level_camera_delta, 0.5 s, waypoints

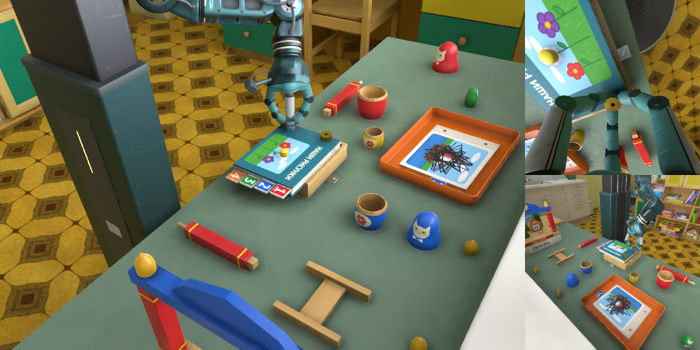R 20 595 929, 0 100 0, 1 0 100, 19, tips 0 -18 151, 16 9 150, -16 9 151. Base. Camera 670, -5 63 78, 100 7 0

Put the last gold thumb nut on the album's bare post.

R501500501500590501487t500499500i501500500m499500500
